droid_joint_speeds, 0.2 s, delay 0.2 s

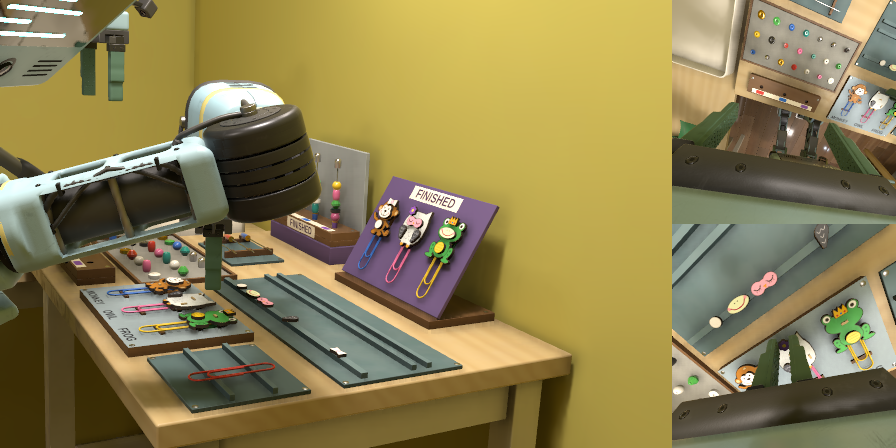R joints 148 36 -95 113 -73 90 -76, 463 -129 37, 1 0 -100, -46 -89 0, 14. L joints 168 38 -84 96 128 -115 68, 425 193 264, 0 0 -100, 0 -100 0, 110. Torso joints 235. Base. Camera -38 -1115 346, 57 80 -20, 82 -57 5

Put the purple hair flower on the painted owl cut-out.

[-0.03, -0.06, 0.02, 0.00, -0.01, 0.00, -0.15, 0.91, 0.00, 0.00, 0.00, 0.00, 0.00, 0.00, 0.00, 0.00, 0.000, 0.000, 0.000, 0.00]
